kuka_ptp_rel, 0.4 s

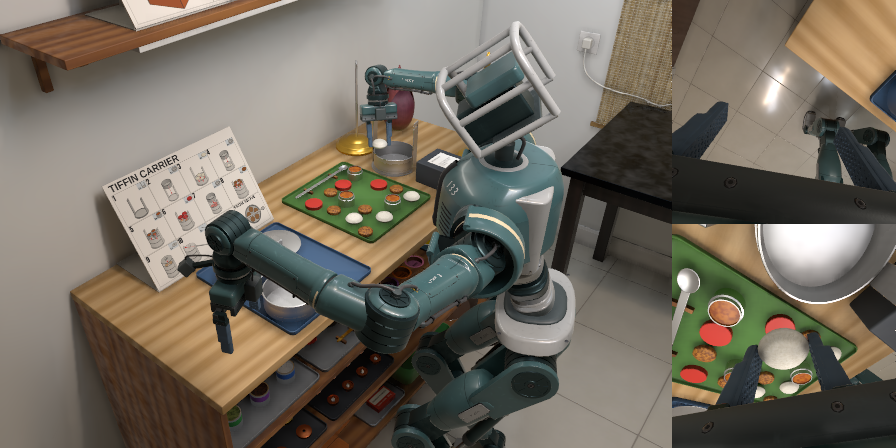R joints 109 72 -113 65 -69 97 56, 429 -530 130, -12 25 -96, -90 -44 0, 48. L joints 131 69 -118 87 -77 101 16, 443 451 242, 1 1 -100, 0 -100 -1, 110. Torso joints 326. Base. Camera -2 1194 1050, 26 -78 -57, -95 -30 -3

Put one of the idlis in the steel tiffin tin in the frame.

R: PTP_REL {A1 3.39, A2 5.03, A3 1.50, A4 -3.01, A5 -5.25, A6 6.91, A7 -10.75}
R: GRIP(46.0)
